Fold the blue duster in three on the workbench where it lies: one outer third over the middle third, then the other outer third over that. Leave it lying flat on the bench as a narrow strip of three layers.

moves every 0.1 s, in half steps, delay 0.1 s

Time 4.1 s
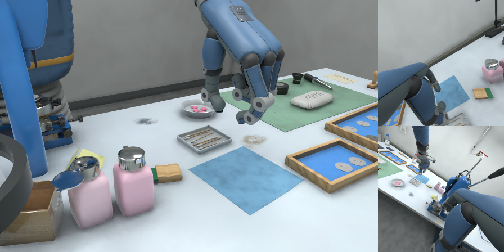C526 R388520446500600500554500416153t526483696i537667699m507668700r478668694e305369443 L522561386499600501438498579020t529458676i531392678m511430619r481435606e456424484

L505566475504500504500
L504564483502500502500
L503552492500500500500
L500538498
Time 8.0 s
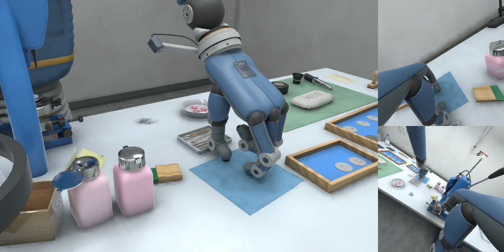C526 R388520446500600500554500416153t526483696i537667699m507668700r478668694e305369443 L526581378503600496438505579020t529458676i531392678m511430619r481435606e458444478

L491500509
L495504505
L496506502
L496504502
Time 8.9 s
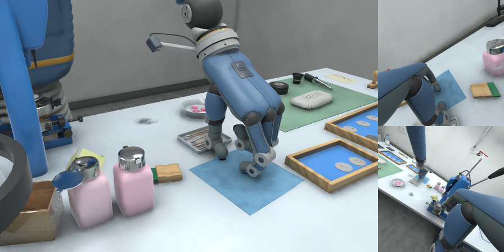C526 R388520446500600500554500416153t526483696i537667699m507668700r478668694e305369443 L524582380502600498438503579020t529458676i531392678m511430619r481435606e458445478

L516472478
L528474465
L541484451
L544494447t500500501
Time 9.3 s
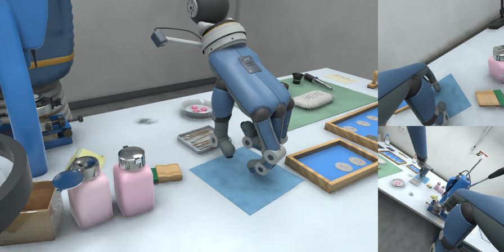C526 R388520446500600500554500416153t526483696i537667699m507668700r478668694e305369443 L528579375502600498438503579021t529459675i531392678m511430619r481435606e459446478

L539502453
L528506465
L514508480
L505510491
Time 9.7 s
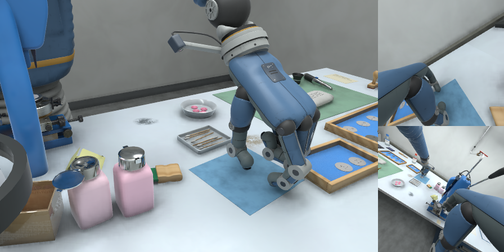C526 R389520446500600500554500416153t526483696i537667699m507668700r478668694e305369443 L535580367501600499439501579021t529459676i531392678m511430619r481435606e461464478

L498510498
L496510502
L496504502
hold
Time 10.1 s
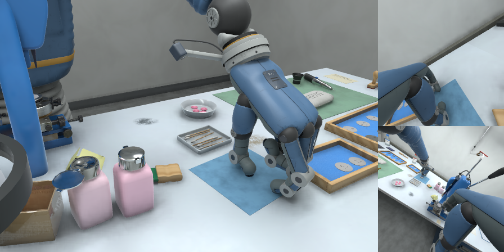C526 R388520446500600500554500416153t526483696i537667699m507668700r478668694e305369443 L536582366502600498438503579021t529459676i531392678m511430619r481435606e462470478

hold
hold
hold
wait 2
L493494507
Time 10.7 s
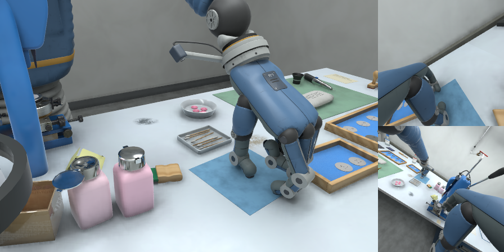C526 R388520446500600500554500416153t526483696i537667699m507668700r478668694e305369443 L536583365502600497438504579021t529459676i531392678m511430619r481435606e462470478

hold
hold
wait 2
Lt500494500i500505500
hold
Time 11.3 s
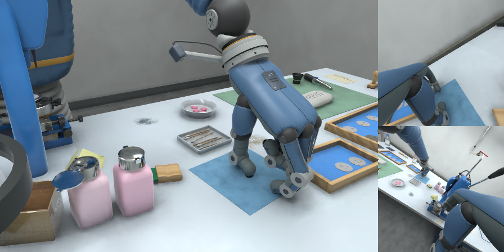C526 R388520446500600500554500416153t526483696i537667699m507668700r478668694e305369443 L536583366502600497438504579021t529459676i531392678m511430619r481435606e462469478

Li500505500
Lt500498500i500505500
hold
Lt500498500i500505500
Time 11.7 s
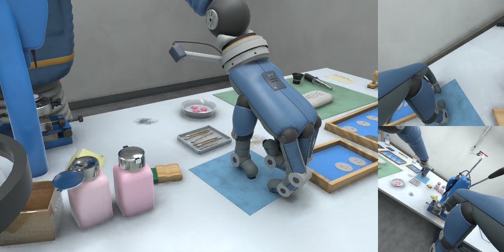C526 R388520446500600500554500416153t526483696i537667699m507668700r478668694e305369443 L536583366502600497438504579012t529453676i531398678m511430619r481435606e462469478

Lt500497500i500505500
Lt500497500i500505500
Lt500496500i500505500
Lt500496500i501505500
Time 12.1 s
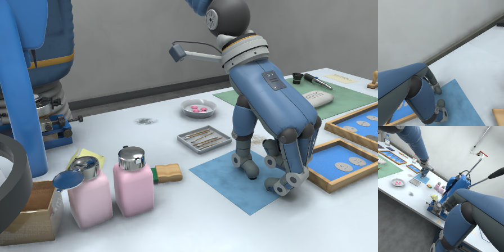C526 R388520446500600500554500416153t526483696i537667699m507668700r478668694e305369443 L536583366502600497438504579006t529450676i532404679m511430619r481435606e462469478

Lt500496500i501505500
Lt500496500i500505500
Lt500496500i500505500
Lt500496500i500505500
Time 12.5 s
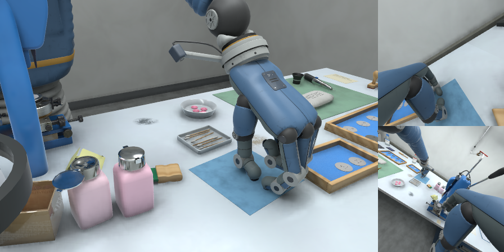C526 R388520446500600500554500416153t526483696i537667699m507668700r478668694e305369443 L536583366502600497438504579000t529445676i533410679m511430619r481435606e462469478

Lt500495500i501505500
Lt500495499i501505499
Lt500495499i501505499
Lt500495499
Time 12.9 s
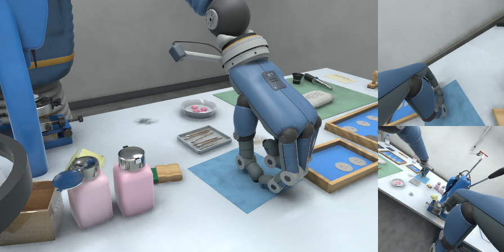C526 R388520446500600500554500416153t526483696i537667699m507668700r478668694e305369443 L536583366502600497438504579000t529439676i534416679m511430619r481435606e462469478

Lt500495500
Lt500495500
Lt500494499
Lt500493499
Lt501497498i500503498
Lt501494496i501506496m500500497r500500497
Lt502491495i502510495m500501495r500500495
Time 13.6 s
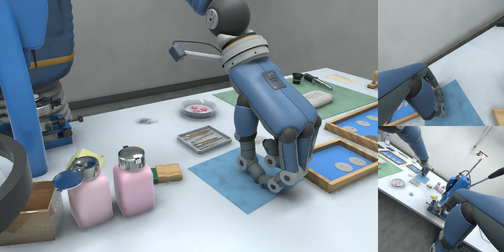C526 R388520446500600500554500416153t526483696i537667699m507668700r478668694e305369443 L536583366502600497438504579000t529436677i534416680m511430619r481435606e462469478

Lt502488495i502512494m500501495r500500495
Lt502489495i502511494m500500495r500500495
Lm500500495r500499495
Lm500500495r500499496
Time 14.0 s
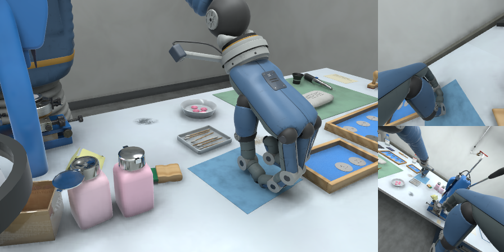C526 R388520446500600500554500416153t526483696i537667699m507668700r478668694e305369443 L536583366502600497438504579000t529436676i534417679m511431612r482435599e462469478

Lm500500495r500499496
L495490505m500500495r500499496
L495482505m500500495r500499496
L495474505m500499496r500499496
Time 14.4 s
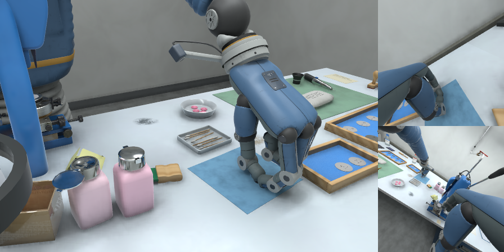C526 R388520446500600500554500416153t526483696i537667699m507668700r478668694e305369443 L536582366502600497438504579000t529436676i534417679m511431606r481433594e462469478

L495470505r500498497
L495474505m500498498
Lt501496498i500501498m500498498r500498499
L496490502t501498499i500499499m500499501r500500502
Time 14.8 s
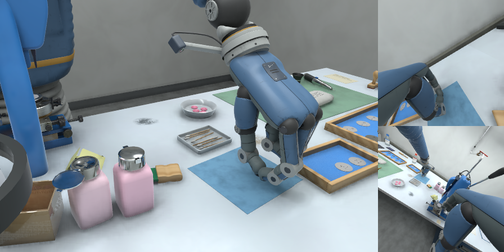C526 R388520446500600500554500416153t526483696i537667699m507668700r478668694e305369443 L536579366502600497438504579000t529436676i534417679m511429602r481431590e461464478

Lt500499499i500499499m500501507r500502507
Lt501498499m500502508r500503507
Lt501498499
L493494505t500501499i500499499m500500503r500501502
